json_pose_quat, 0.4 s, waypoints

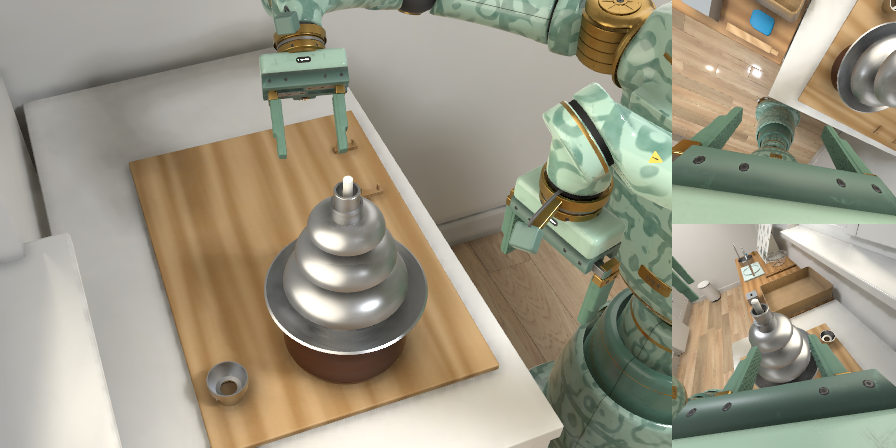R 580 -291 310, 38 76 -52, 89 -45 -1, 66. L 486 38 314, 0 0 -100, 0 -100 0, 110. Base. Camera 1019 394 1045, -39 -56 -74, -82 57 0
{"right": {"position": [0.580, -0.291, 0.310], "rotation": [0.259, -0.745, -0.454, -0.415], "gripper": 0.066}, "left": {"position": [0.486, 0.038, 0.314], "rotation": [0.000, 1.000, 0.000, 0.000], "gripper": 0.110}, "base": [0.000, 0.000, 0.000]}

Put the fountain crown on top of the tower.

{"right": {"position": [0.565, -0.318, 0.310], "rotation": [0.248, -0.758, -0.432, -0.421]}, "left": {"position": [0.487, 0.038, 0.313]}, "base": [0.000, -0.004, 0.052]}
